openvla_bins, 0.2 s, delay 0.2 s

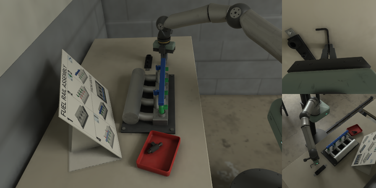R 131 -179 1337, 8 77 63, 93 18 -33, 5. Camera 729, -8 -77 -63

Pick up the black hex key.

126 114 103 136 113 110 0
